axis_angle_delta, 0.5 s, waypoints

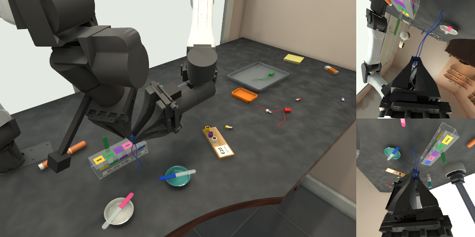R 286 -55 149, -25 45 -86, -79 -61 -9, 9. L 275 -30 120, 0 -98 -20, 97 5 -25, 13. Camera 623 -146 447, -66 43 -61, 54 84 0

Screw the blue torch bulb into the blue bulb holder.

right position: -0.3 0.0 0.0; rotation: -0.26 0.44 -0.86 61.4; gripper: 0.0
left position: 0.0 0.0 0.0; rotation: 0.54 0.25 0.80 0.6; gripper: 0.3
